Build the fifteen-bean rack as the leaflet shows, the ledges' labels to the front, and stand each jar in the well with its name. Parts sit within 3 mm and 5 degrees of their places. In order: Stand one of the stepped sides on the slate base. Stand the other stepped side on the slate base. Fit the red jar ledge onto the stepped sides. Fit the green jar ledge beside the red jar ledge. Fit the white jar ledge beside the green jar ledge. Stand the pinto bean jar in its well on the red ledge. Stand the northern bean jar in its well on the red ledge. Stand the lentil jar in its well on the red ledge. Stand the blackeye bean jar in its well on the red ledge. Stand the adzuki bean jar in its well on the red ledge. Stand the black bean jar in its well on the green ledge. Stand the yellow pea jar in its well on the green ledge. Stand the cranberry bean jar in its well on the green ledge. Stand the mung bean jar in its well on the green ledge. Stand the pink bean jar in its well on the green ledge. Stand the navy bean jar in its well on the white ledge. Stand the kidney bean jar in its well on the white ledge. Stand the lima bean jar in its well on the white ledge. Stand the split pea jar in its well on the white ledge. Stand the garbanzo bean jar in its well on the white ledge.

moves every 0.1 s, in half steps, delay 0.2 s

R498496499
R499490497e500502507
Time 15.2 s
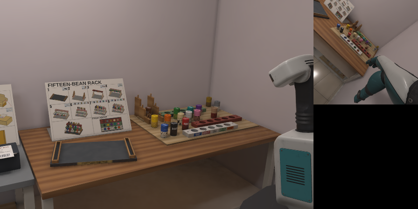C516 R681559590500600500434500575096t515488623i521606624m504606625r487607622l472604602e727573533

R500478496e502488504
R502460494502500501500e506472502
R502446494e507452493
R502438494e507432481
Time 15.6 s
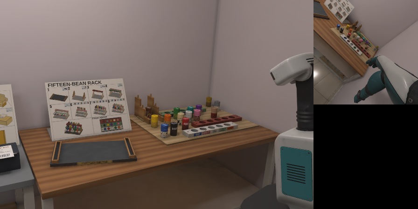C516 R682555589499600500434500575096t515488623i521606624m504606625r487607622l472604602e728569531

R498440496e506434483
R497446498e506446494
R497454501e506460506
R496456502e506460506
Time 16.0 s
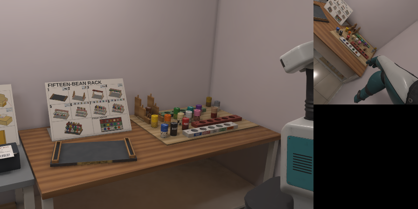C516 R682544588499600500434499575096t515488623i521606624m504606625r487607622l472604602e730554527

R494454501e504454500
R494454501e504454500
R494458501e504460505
R494466501e505478518
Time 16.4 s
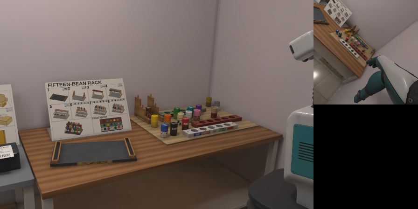C516 R682535589499600500434499575096t515488623i521606624m504606625r487607622l472604602e730544526

R493482503498500499500e503498528
Re502508523
hold
hold
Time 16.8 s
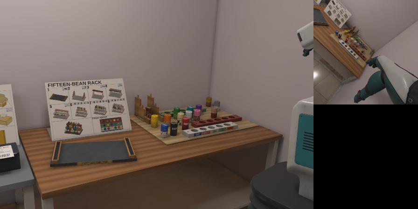C516 R682531589500600499434500575096t515488623i521606624m504606625r487607622l472604602e731541529

hold
hold
hold
Rr500497501
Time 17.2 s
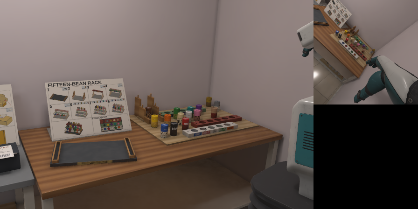C516 R681531589500600500434500575096t515488623i521606624m504606625r487607622l472604602e731540528

Ri501500500m501500500r500476499l501488505
Ri502500500m502500500r501442481l504457504
Ri502500500r502440455l507437480
Rr503463450l506451456
Rr501489468l502478458
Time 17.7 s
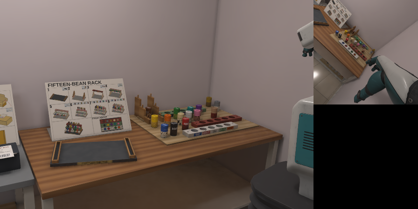C516 R681531589500600500434500575096t515488623i522605624m505606625r488562613l474574609e731540528

Rr501499489l500498477
Rl500500494
Rr500501495l501501496 B501500501
Rr500501496 B505498508
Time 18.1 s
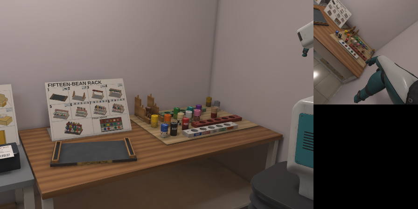C516 R681531589500600500434500575096t515488623i523606624m506606625r490539570l478538563e731540528

B512496520
B520493533
B528491545
B535490555
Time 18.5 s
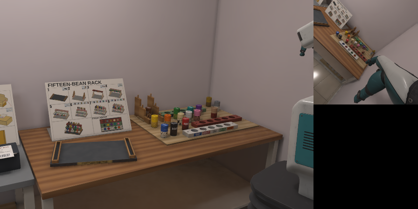C516 R675531593499600500431500572096t515488623i523606624m506606625r490540567l479539560e725540539

B540489563
B544487569
B546487573
B547487576
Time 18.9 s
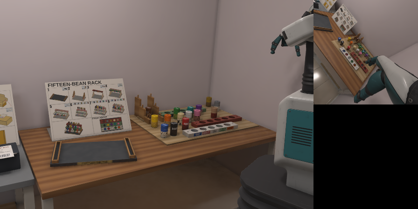C516 R643532615500600499419500559096t515488623i523606624m506606625r490540567l479539560e701540570

B547487575
B546487573
B542488567
B538489562
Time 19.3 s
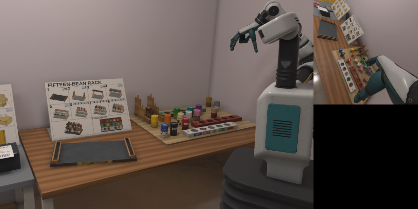C516 R598531633500600499408500539096t515488623i523606624m506606625r490540567l479539560e665540602

B533491552
B526492542
B518494529
B511497517
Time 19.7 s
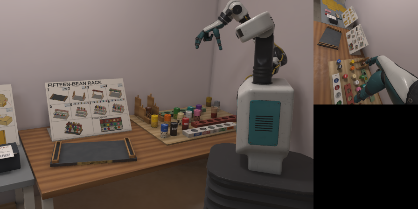C516 R560532639500600499403501523096t515488623i523606624m506606625r490540567l479539560e634540619

hold
hold
hold
hold
